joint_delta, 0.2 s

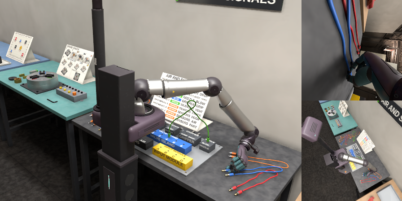R joints 42 88 -3 50 142 -90 -96, 297 -403 813, -61 48 -63, -62 -78 0, 4, tips 14 33 125, 16 60 126, 6 43 74, -10 40 66, -21 39 59. Torso joints 782. Base. Camera -897 -923 1726, 68 61 -40, 67 -74 2

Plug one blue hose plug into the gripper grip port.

R501500501501501501500496t502513496i502487495m500500497r500500497l500500497 B500500500
